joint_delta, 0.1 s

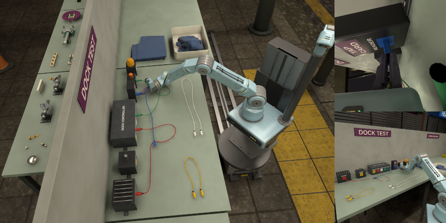R joints 49 53 -11 82 98 74 111, 591 -512 44, 99 -8 -13, -14 -4 -99, 5. Torso joints 388. Base. Camera 1162 559 1297, -37 -52 -77, -78 62 -5

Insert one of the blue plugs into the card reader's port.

R498499500503505496499495 B500500500
